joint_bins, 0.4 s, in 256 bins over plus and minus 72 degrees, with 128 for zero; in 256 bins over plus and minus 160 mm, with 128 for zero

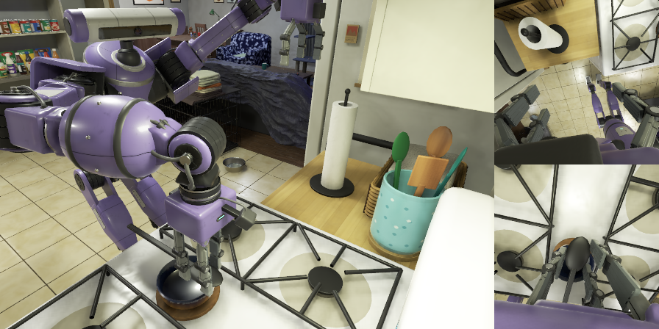R joints 116 69 -82 67 101 -90 -156, 706 -305 1018, -1 0 -100, 0 -100 0, 41. L joints 160 72 -105 77 -57 107 -143, 584 220 1297, 0 0 -100, 0 -100 0, 128. Torso joints 408. Camera 1001 -586 1453, -52 71 -48, 80 59 1

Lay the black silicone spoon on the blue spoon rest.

124 128 128 130 127 131 129 63 128 128 128 128 128 128 128 255 128
